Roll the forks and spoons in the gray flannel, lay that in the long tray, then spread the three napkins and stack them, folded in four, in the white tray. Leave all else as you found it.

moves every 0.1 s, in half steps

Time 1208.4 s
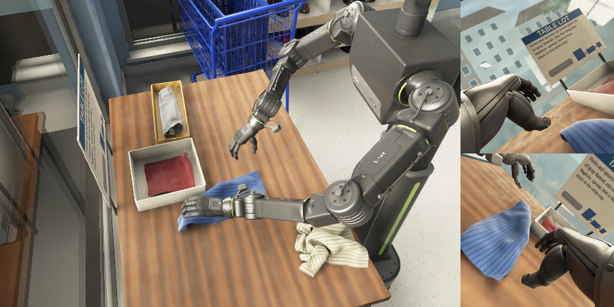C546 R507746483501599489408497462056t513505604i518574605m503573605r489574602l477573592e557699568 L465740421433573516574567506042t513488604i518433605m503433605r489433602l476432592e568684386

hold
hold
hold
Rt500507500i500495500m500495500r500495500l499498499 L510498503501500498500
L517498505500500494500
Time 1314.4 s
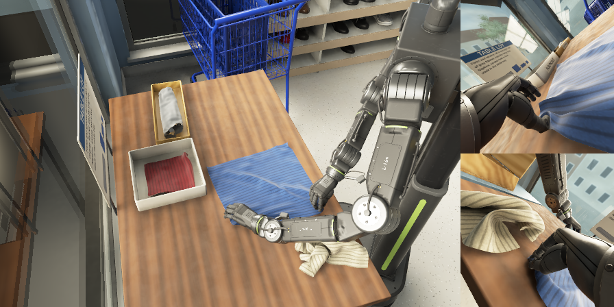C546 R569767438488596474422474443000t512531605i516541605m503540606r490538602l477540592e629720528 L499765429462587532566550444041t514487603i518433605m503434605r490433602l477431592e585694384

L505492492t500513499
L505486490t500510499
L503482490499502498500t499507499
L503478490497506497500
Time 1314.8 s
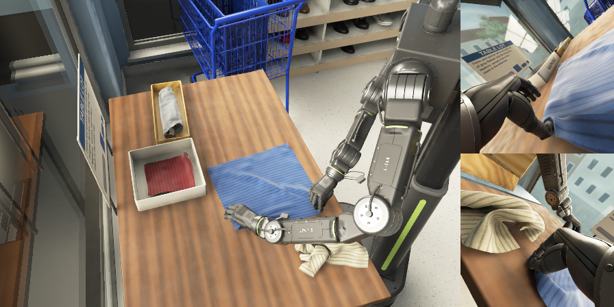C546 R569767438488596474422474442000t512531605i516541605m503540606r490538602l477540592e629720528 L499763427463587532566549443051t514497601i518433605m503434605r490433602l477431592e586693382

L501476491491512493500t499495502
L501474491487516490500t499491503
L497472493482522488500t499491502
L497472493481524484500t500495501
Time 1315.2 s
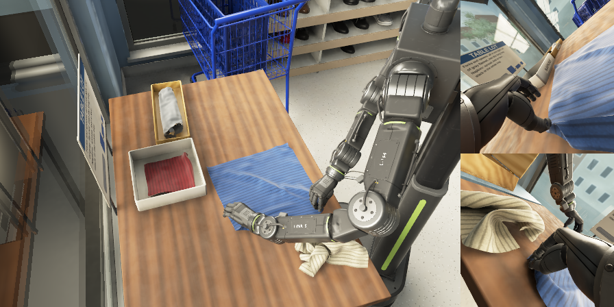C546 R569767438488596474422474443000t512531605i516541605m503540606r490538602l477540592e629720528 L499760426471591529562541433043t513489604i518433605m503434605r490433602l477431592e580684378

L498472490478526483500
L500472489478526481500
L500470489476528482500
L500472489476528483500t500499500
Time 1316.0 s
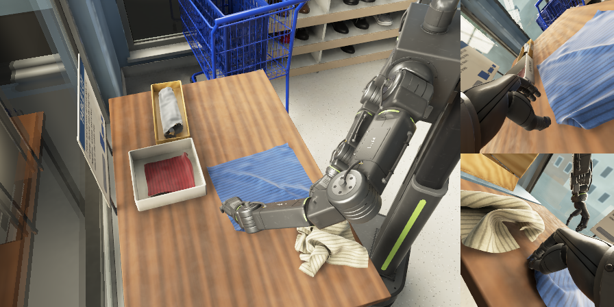C546 R569767438488596474422474443000t512531605i516541605m503540606r490538602l477540592e629720528 L499752422493599511546513412042t513488604i518433605m503434605r490433602l477431592e565666378

L501492497493506494500
hold
hold
hold
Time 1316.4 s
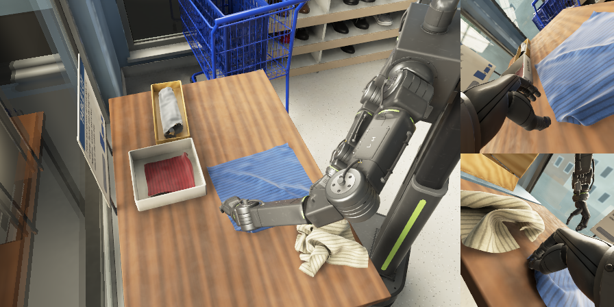C546 R569767438488596474422474443000t512531605i516541605m503540606r490538602l477540592e629720528 L499752422496599509544510411042t513488604i518433605m503434605r490433602l477431592e564666379

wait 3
L504498505
hold
hold
L501496504
hold
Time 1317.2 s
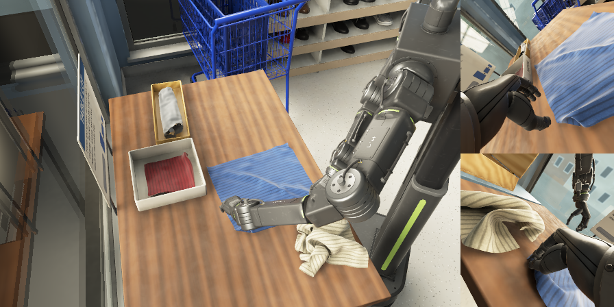C546 R569767438488596474422474443000t512531605i516541605m503540606r490538602l477540592e629720528 L499752423496599509544510411042t513488604i518433605m503434605r490433602l477431592e564666379

hold
L503498501
L504500500501498502500
L504500500500494500500
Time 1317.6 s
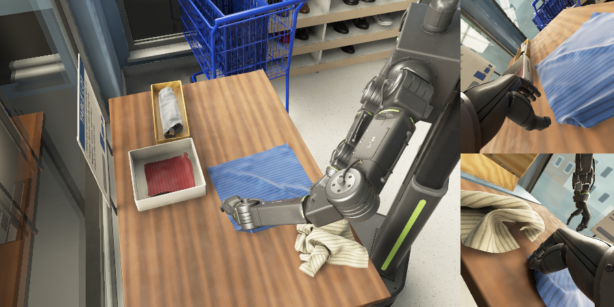C546 R569767438488596474422474443000t512531605i516541605m503540606r490538602l477540592e629720528 L499752423496599509544510411042t513488604i518433605m503434605r490433602l477431592e564666379

L506502500500488500500
L506506500499480498500
L509510501499472498500
L510512498497464499500
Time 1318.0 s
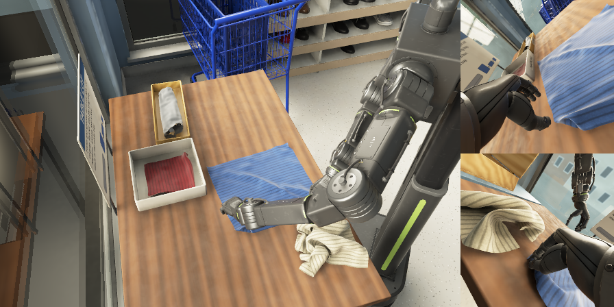C546 R569767438488596474422474443000t512531605i516541605m503540606r490538602l477540592e629720528 L499753423495600508555510417042t513488604i518433605m503434605r490433602l477431592e565665378

L513514499497458497500
L513514499497456497500
L512514504499460496500
L510512505499468498500e478474509
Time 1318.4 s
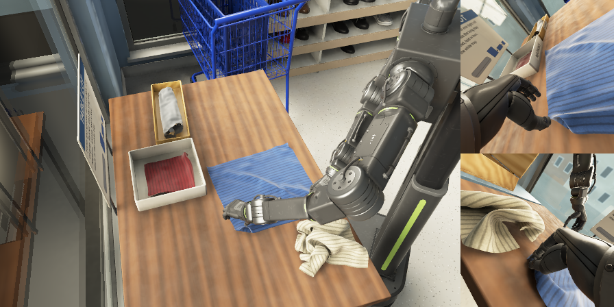C546 R569767438488596474422474443000t512531605i516541605m503540606r490538602l477540592e629720528 L501756422496600505574507433042t513488604i518433605m503434605r490433602l477431592e565662377

L508506503500474500500e469468514
L508504503500480500500e466466517
L508502499499480498500
L509504496499476498500
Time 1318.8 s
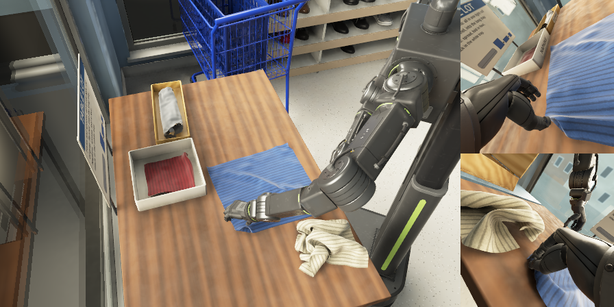C546 R569767438488596474422474443000t512531605i516541605m503540606r490538602l477540592e629720528 L502757423495600506582507443042t513488604i518433605m503434605r490433602l477431592e560657380

L509508495497466497500
L510512494495460498500
L513516495494456496500
L513516495494456496500
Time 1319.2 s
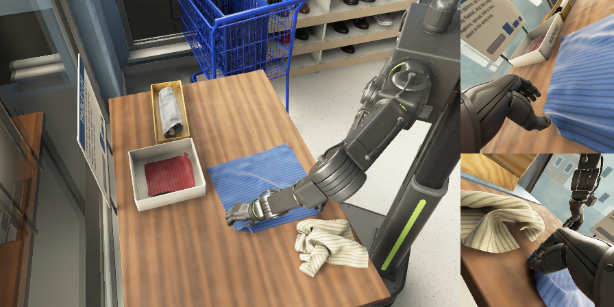C546 R569767438488596474422474443000t512531605i516541605m503540606r490538602l477540592e629720528 L503760422496600503593505462042t513488604i518433605m503434605r490433602l477431592e555654383

L514516497496458495500e486508514
L512516498497462497500e493514509
L510518498497468497500
L509518501499478498500
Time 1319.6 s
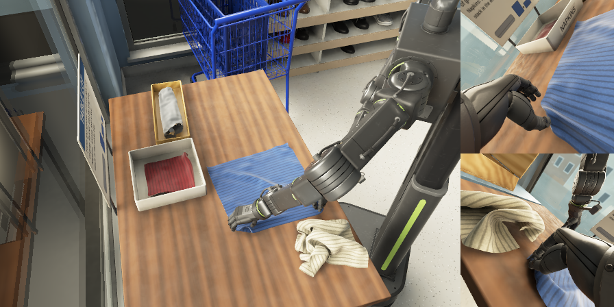C546 R569767438488596474422474443000t512531605i516541605m503540606r490538602l477540592e629720528 L505763421498600501599502483042t513488604i518433605m503434605r490433602l477431592e553655386

L507518502
L505518502500494500500e500520504
L503518501
L502516499
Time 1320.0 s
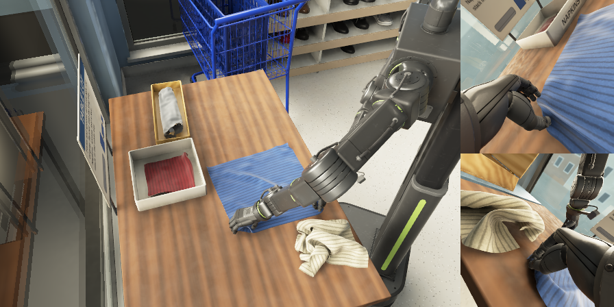C546 R569767438488596474422474443000t512531605i516541605m503540606r490538602l477540592e629720528 L505766421498600500599502487042t513488604i518433605m503434605r490433602l477431592e552658387

L502514499
L503512501e503514501
L503508501e506512498
L503504501
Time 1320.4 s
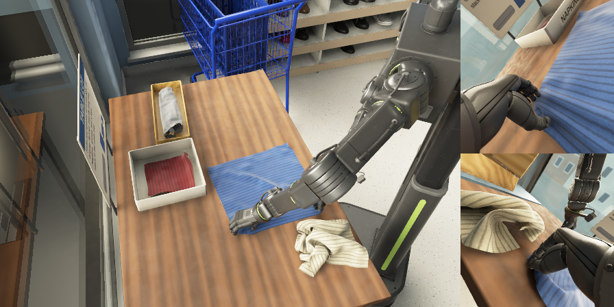C546 R569767438488596474422474443000t512531605i516541605m503540606r490538602l477540592e629720528 L505768421498600500599502487041t513488604i518433605m503434605r490433602l477431592e552660387

hold
hold
hold
Lt500496500i500504500m500504500r500504500l500504500
Lt500495500i500505500m500505500r500505500l500506500
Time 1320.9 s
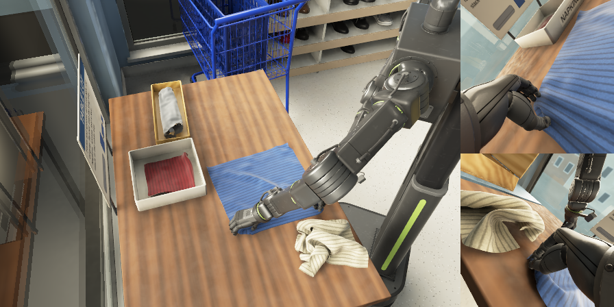C546 R569767438488596474422474443000t512531605i516541605m503540606r490538602l477540592e629720528 L505768421498600500599502487041t513488604i518434605m503434605r490434602l477432592e552661387

Li500505500m500505500r500505500
Lt500495500i500505500m500505500r500505500l500505500
Li500505500m500505500r500505500l500505500
Lt500496500i500505500m500505500r500505500l500505500
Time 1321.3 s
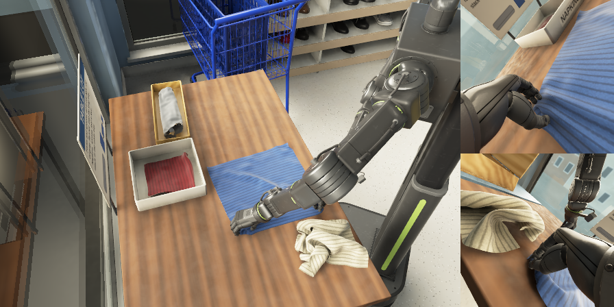C546 R569767438488596474422474443000t512531605i516541605m503540606r490538602l477540592e629720528 L505768421498600500599502487031t512485604i518441605m503441605r490440602l476440592e552661387

Lt500495500i500505500m500505500r500505500l500505500
Li500505500m500505500r500505500l500505500
Lt500495500i500505500m500505500r500505500l500505500
Lt500495500i500505500m500505500r500505500l501505500
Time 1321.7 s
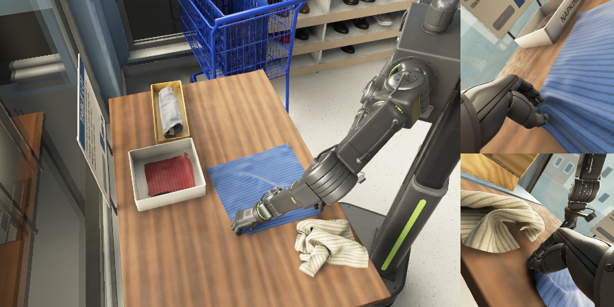C546 R569767438488596474422474443000t512531605i516541605m503540606r490538602l477540592e629720528 L505768421498600500599502487022t512482605i518448605m503447605r490447602l476447592e552661387

Lt500494500i500505500m500505500r500505500l501505500
Lt500494500i500505500m500505500r500505500l500505500
Lt501493500i500505500m500505500r500505500l500505500
Lt501493500i500505500m500506500r500505500l500505500
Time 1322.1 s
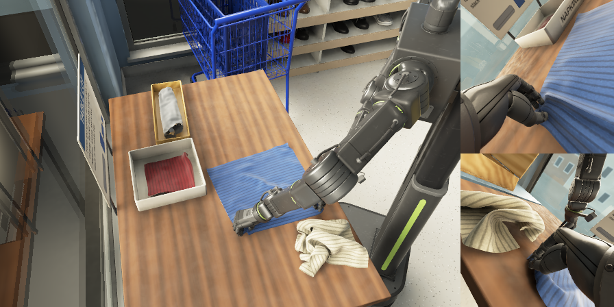C546 R569767438488596474422474443000t512531605i516541605m503540606r490538602l477540592e629720528 L505768421498600500599502487012t512478605i518454606m503452606r490453602l477453592e552661387

Lt501493500i500506500m500506500r500505500l500505500
Lt500492499i500506499m500506499r500505500l500505500e507506495
Lt500492499i500506498m500506499r500505500l500505500
Lt500492499m500506499r500505500
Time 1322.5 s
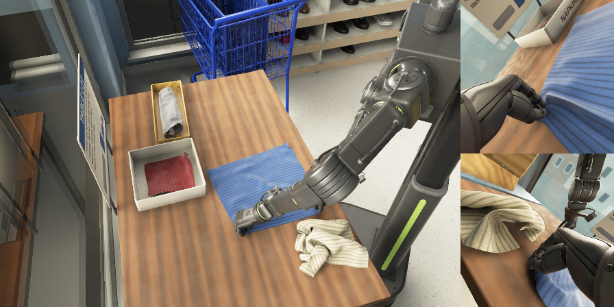C546 R569767438488596474422474443000t512531605i516541605m503540606r490538602l477540592e629720528 L505768421498600500599502487000t512472605i518461604m503459605r489459602l476459592e553661387

L502500499t501494499i499501500m500501500
Lt502484494i499506498m501503498e507506495
L503500501t503473488i498512494m501506496
L503498501t504472486i498514493m501508496
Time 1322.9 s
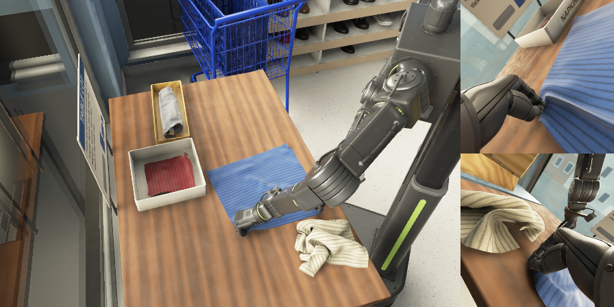C546 R569767438488596474422474443000t512531605i516541605m503540606r490538602l477540592e629720528 L505768421498600500599502487000t511463602i518461604m503462604r489462602l477460592e554662386

hold
Lt505479489i497515493m501507497
Lt505479488i497515492
Lm501508496
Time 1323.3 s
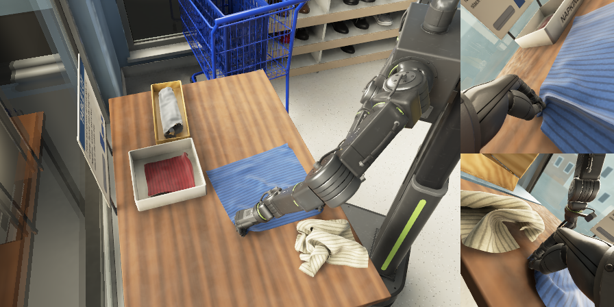C546 R569767438488596474422474443000t512531605i516541605m503540606r490538602l477540592e629720528 L505768421498600500599502487000t511462602i518463604m504462605r489462602l477460592e554662386

hold
hold
hold
hold
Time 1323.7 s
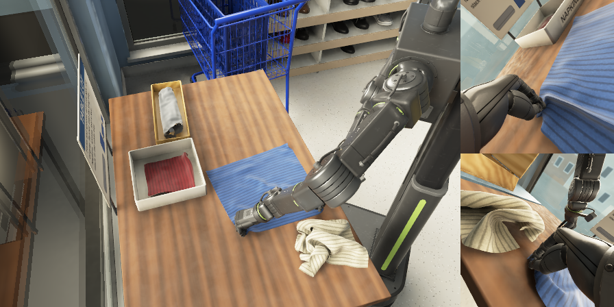C546 R569767438488596474422474443000t512531605i516541605m503540606r490538602l477540592e629720528 L505768421498600500599502487000t511461602i518463604m503462605r489462602l477460592e554662386

L502498499
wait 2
L503496501t505480489
L503492501t504482491i498512494m501507496
L503486501t504483492i498511494m501507497e511498489
L502482499t504484493i498511495m501506497
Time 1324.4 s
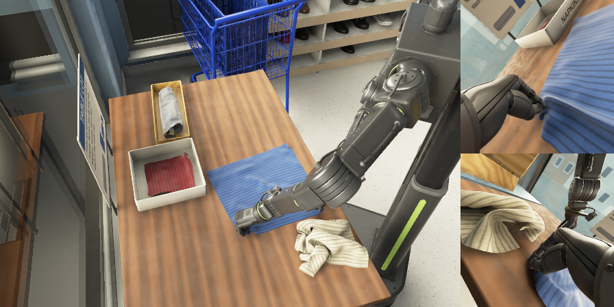C546 R569767438488596474422474443000t512531605i516541605m503540606r490538602l477540592e629720528 L505767421498600500599502487000t511461602i517463604m502462605r489462602l477460592e555661385

L502478499t504485493
L503478501t504485493
L503480501t504485493i498510495
L503486501
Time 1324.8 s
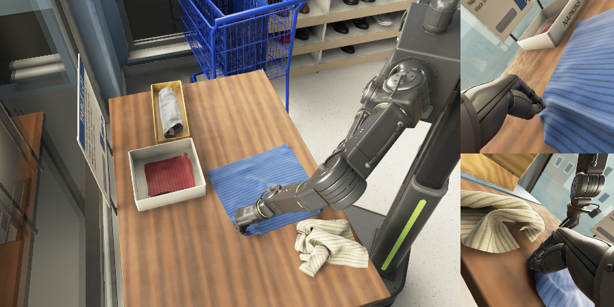C546 R569767438488596474422474443000t512531605i516541605m503540606r490538602l477540592e629720528 L505764421498600500599502487000t511461602i518463604m503462605r489462602l477460592e557660383

Lt503495499i499501500m501499499r500496500l500496500
hold
Lt502496499
Lt503494497i499505498
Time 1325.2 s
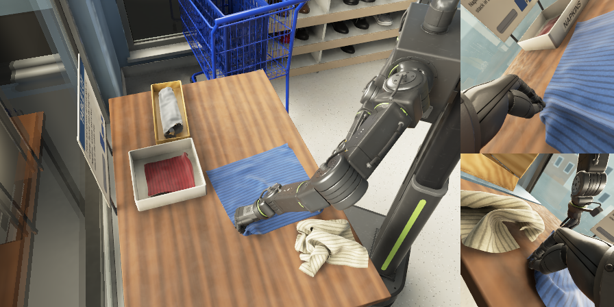C546 R569767438488596474422474443000t512531605i516541605m503540606r490538602l477540592e629720528 L505763421498600500599502487000t511461603i518460605m503460605r489458602l477456592e557659383

Lt503490495i499507497m500503498
Lt504488494i499508496
Lt504487494i499509496m501504497
L503496501500502500500t503493497i500501500m500500499r500496500l500497501
L503496501500504500500t502509501i500489502m500492500r499487501l499488501
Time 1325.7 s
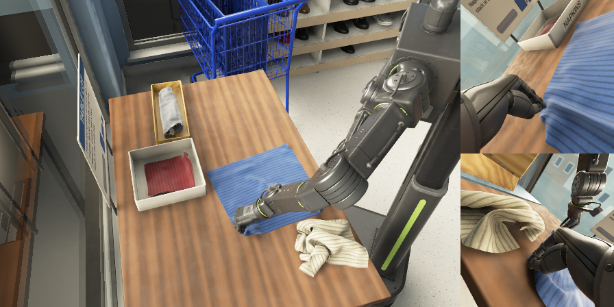C546 R569767438488596474422474443000t512531605i516541605m503540606r490538602l477540592e629720528 L505763421498600500599502487000t512460602i519462604m504459605r489458602l476455592e557659383

L504492500500508500500t501524502i500475502m500479501r500478501l499480500
L507490502500514500500t501528503i500477501m499475502r500479500l501481499
L511488500500520500500i499482500m500483501l501487499
L511486500500524500500i499491499m500492499l501493499
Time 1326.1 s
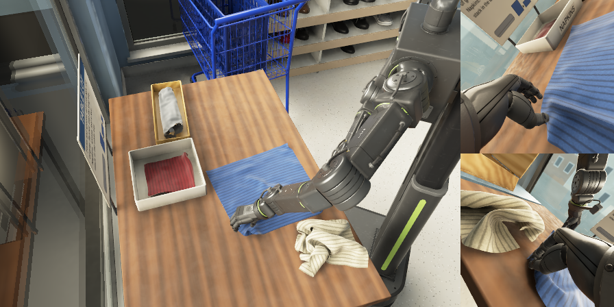C546 R569767438488596474422474443000t512531605i516541605m503540606r490538602l477540592e629720528 L506762421498600501598502480035t512485605i519437606m503436606r489435603l476434592e558658382

L511484502500526500500i499496499
L511482502500526500500
L514484503501528502500
L514486503501530502500
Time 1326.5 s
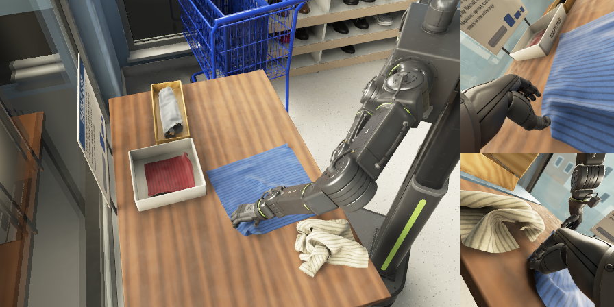C546 R569767438488596474422474443000t512531605i516541605m503540606r490538602l477540592e629720528 L507760421498600501594502465042t512488605i518434605m503434605r489433603l477431592e560657379

L517490504500532500500
L517494504500534500500
L519498505500536500500
L520502507500538500500
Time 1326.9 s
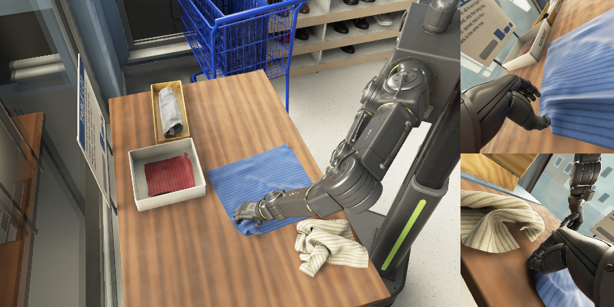C546 R569767438488596474422474443000t512531605i516541605m503540606r490538602l477540592e629720528 L510759422498600501585503448042t512488605i518434605m503434605r489433603l477431592e562656378

L522504507500540500500
L523504508500540500500
L524506508500540500500
L522504507500540500500
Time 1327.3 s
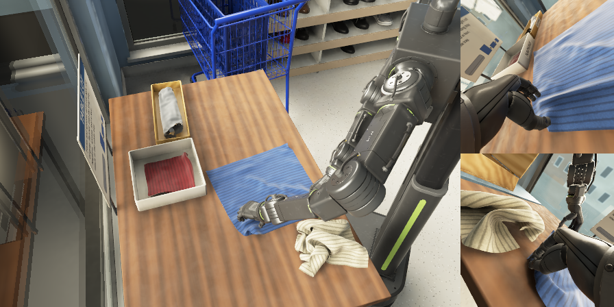C546 R569767438488596474422474443000t512531605i516541605m503540606r490538602l477540592e629720528 L513760423498600501571502430042t512488605i518434605m503434605r489433603l477431592e564658377

L519504505500538500500
L517502506500534500500
L514500508500528500500e506516500
L511500506500520500500
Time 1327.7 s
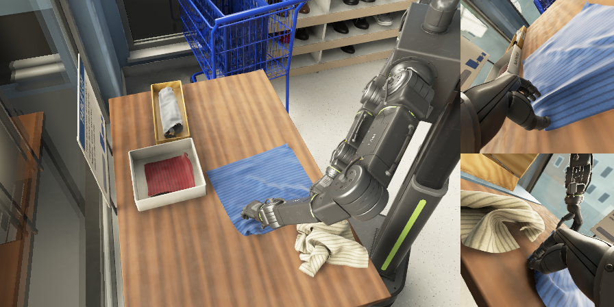C546 R569767438488596474422474443000t512531605i516541605m503540606r490538602l477540592e629719528 L516761424499600502555502417042t512488605i518434605m503434605r489433603l477431592e566660376

L508500503500512500500
hold
hold
hold
L503502501
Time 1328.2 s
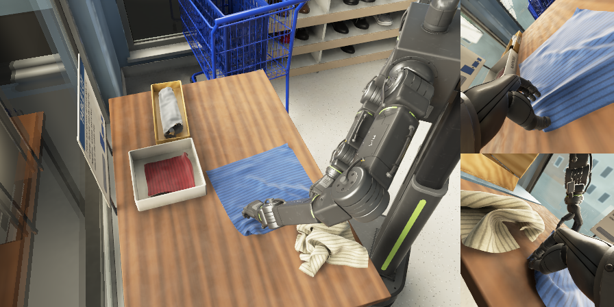C546 R569767438488596474422474443000t512531605i516541605m503540606r490538602l477540592e629719528 L517761424499600502550502414042t512488605i518434605m503434605r489433603l477431592e567661376

L503506501
L503510501
L503514501
L503516501
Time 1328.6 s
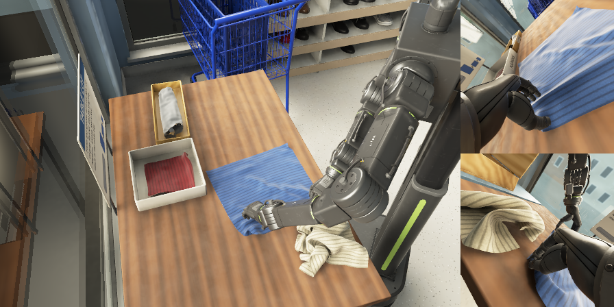C546 R569767438488596474422474443000t512531605i516541605m503540606r490538602l477540592e629719528 L517763424499600502551502414042t512488605i518434605m503434605r489433603l477431592e567662376

L503518501
L503518501
L503518501
L501516502
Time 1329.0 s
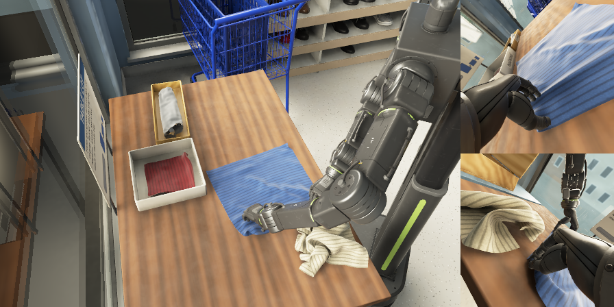C546 R569767438488596474422474443000t512531605i516541605m503540606r490538602l477540592e629719528 L517766424499600502551502414042t512488605i518434605m503434605r489433603l477431592e567665377

L503514501
L503510501
hold
hold
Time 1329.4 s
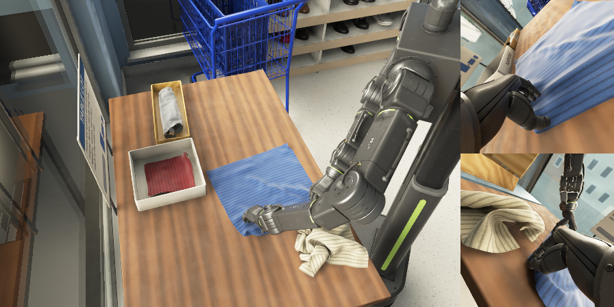C546 R569767438488596474422474443000t512531605i516541605m503540606r490538602l477540592e629719528 L517768424499600502551502414041t512488604i518434605m503434605r489433603l477431592e566667378

hold
Lt501498500i500502500m500501500r500502500l500503500
Lt501494500i500505500m500504500r500505500l500506500
Lr500505500l500506500
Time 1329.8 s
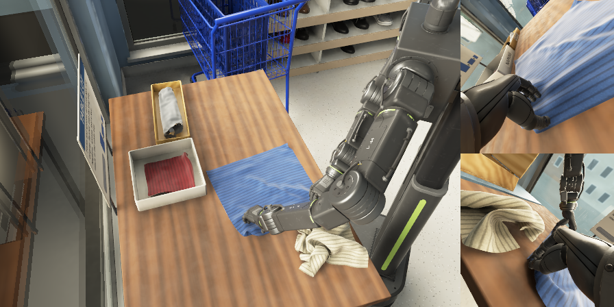C546 R569767438488596474422474443000t512531605i516541605m503540606r490538602l477540592e629719528 L517768423499600501551502414037t512486604i518437605m503436605r489436603l477435592e566667378

L501502504i500505500m500504500r500506499l500506500
Li500505500m500504500r500506499l500506500
Lt500496500i500505500m500504500r500506500l500505500
Lt500495500i500505500m500504500r500505500l500505500
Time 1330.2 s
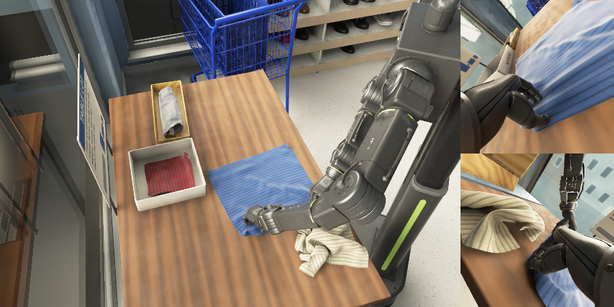C546 R569767438488596474422474443000t512531605i516541605m503540606r490538602l477540592e629719528 L517768423499600501551502414030t512484605i518443605m503441605r489443602l476442592e566667378

Li500505500m500504500r500505500l500505500
Lt501495500i500505500m500504500r500505500l500505500
Lt501494500i500505500m500504500r500505500l501505500
Lt501494500i500505500m500504500r500505500l501505500
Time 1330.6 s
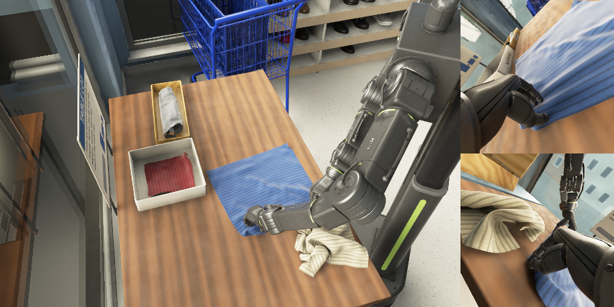C546 R569767438488596474422474443000t512531605i516541605m503540606r490538602l477540592e629719528 L517768423499600501551502414021t512481605i518449605m503446605r489449602l477448592e566667378

Lt500493500i500505500m500504500r500505500l500505500
Lt500493500i500505500m500504501r500505500l500505500
Lt500493500i500505500m500504501r500505500l500505500
Lt501493500i500506500m500505500r500505500l500505500
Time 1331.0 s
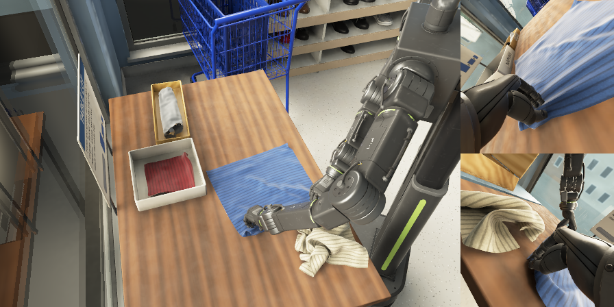C546 R569767438488596474422474443000t512531605i516541605m503540606r490538602l477540592e629719528 L517768423499600501551502414010t512475605i518454606m503450606r489455602l477454592e566667378

Lt501492499i500506499m500506499r500505500l500505500
Lt501492499i500506498m500506499r500506500l500505500
L501502504t500493500i500505499m500505500
Lt500499500m500505500
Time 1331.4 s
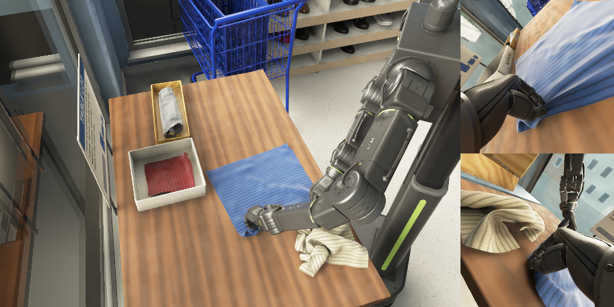C546 R569767438488596474422474443000t512531605i516541605m503540606r490538602l477540592e629719528 L517768424499600501551502414000t512470605i518459605m503456606r489461602l476460592e566667378

L501500504m500505500
Lt501491498i499502500m501502499
Lt502479493i498507497m501504497
L503500501t504469486i498512494m501506495
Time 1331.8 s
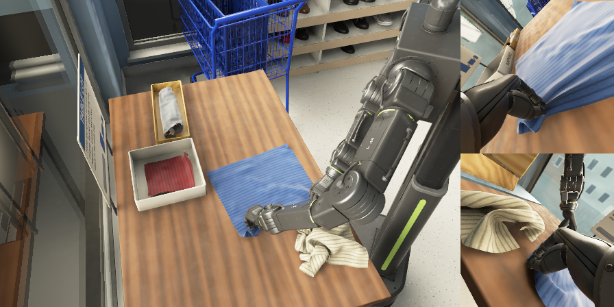C546 R569767438488596474422474443000t512531605i516541605m503540606r490538602l477540592e629719528 L517768424499600502551502414000t512470605i517459605m503457606r489462602l477460592e566667378

Lt505466483i498516492m501509495
hold
hold
L501498502t504468484i498516492
L501494502t504471486i498514493m498508496
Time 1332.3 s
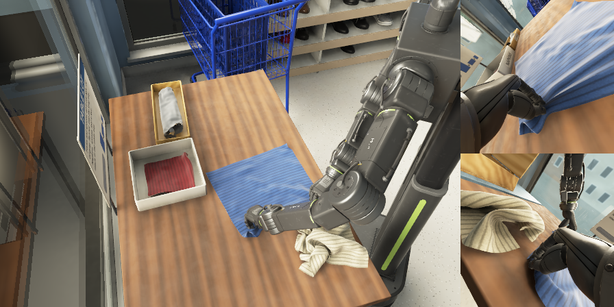C546 R569767438488596474422474443000t512531605i516541605m503540606r490538602l477540592e629719528 L517768424499600502551502414000t512469605i518458605m506457606r489462602l477460592e566667378

L501488502t503472487i498514494
L503482501t504473488i499513494m499507496
L503476501t504475489
L503472501t504476490m501507497
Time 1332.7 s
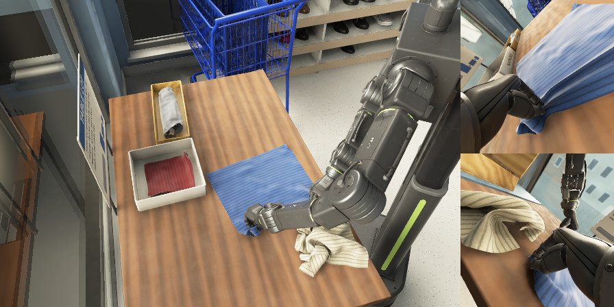C546 R569767438488596474422474443000t512531605i516541605m503540606r490538602l477540592e629719528 L517766424499600502551502414000t510467605i514458605m503458605r489462602l477460592e566665377

L503470501
L503470501t506476490i502512495m500507497
L503472501
L501476502
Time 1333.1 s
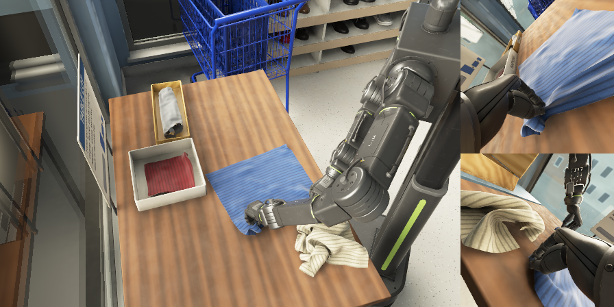C546 R569767438488596474422474443000t512531605i516541605m503540606r490538602l477540592e629719528 L517761424499600502551502414000t510467605i519461604m503458606r489462602l477460592e567661376

L501480502m501508496
L501486502t504476490
hold
hold
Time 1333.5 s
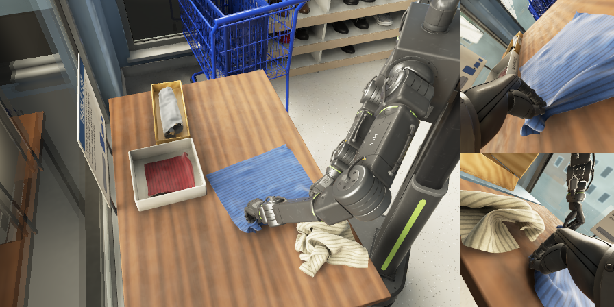C546 R569767438488596474422474443000t512531605i516541605m503540606r490538602l477540592e629719528 L517759424499600502551502414000t511467605i520461604m502458606r489462602l477460592e567659375

hold
R501496504 L501496504
R500490504 L500492504
R499480509499500498500 L498488507
R498470511497502497500 L497484510
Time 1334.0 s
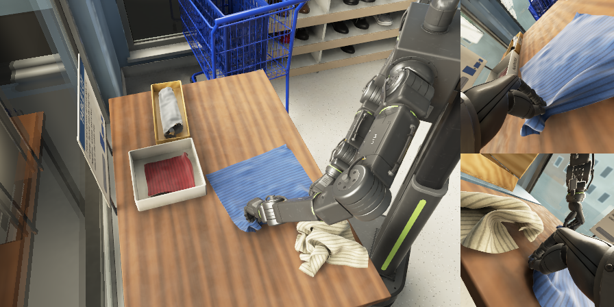C546 R569766439488596473422474443000t512531605i516541605m503540606r490538602l477540592e629719529 L517758424499600502551502414000t511467605i520461604m502458606r489462602l477460592e567659375

R498462516496502495500 L497480514497498499500
R496456517496502495500 L498476516
R495452519496502495500e475496529 L496474519497498497500
R493452520496502495500e466492535 L496474517
